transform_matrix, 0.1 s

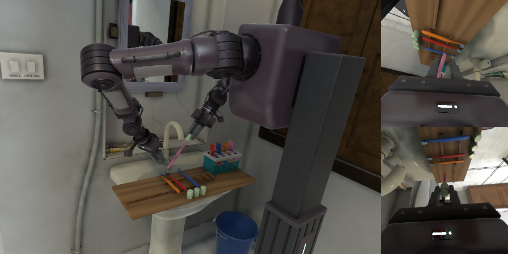R 401 38 232, 2 58 -81, -100 3 0, 22. L 402 185 147, -1 -62 -78, 98 16 -14, 28. Base. Camera -432 693 623, 75 -58 -31, -58 -81 11
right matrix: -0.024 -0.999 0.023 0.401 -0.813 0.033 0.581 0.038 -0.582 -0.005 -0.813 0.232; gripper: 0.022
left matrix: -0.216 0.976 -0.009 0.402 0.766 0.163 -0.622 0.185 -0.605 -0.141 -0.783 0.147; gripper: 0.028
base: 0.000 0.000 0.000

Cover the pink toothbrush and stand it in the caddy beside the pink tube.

right matrix: -0.027 -0.999 0.018 0.398 -0.894 0.032 0.446 -0.022 -0.447 -0.005 -0.895 0.251; gripper: 0.000
left matrix: -0.545 0.839 -0.001 0.396 0.743 0.482 -0.465 0.170 -0.390 -0.254 -0.885 0.133; gripper: 0.023
